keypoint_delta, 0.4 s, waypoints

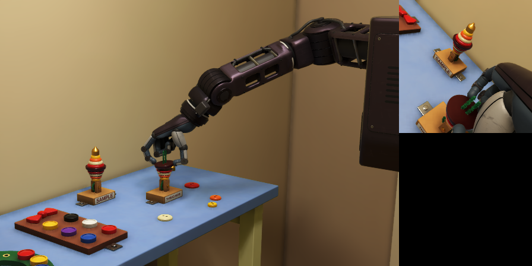R -68 354 1252, -6 98 -17, -97 -1 26, 24, tips 13 15 90, 14 64 91, 5 38 53, -8 36 47, -18 35 43. Camera 424, 0 22 98, 100 -2 0

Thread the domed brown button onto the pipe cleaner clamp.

R503479505504500496493501505t499496500i500504500m500500500r500499501l500500500
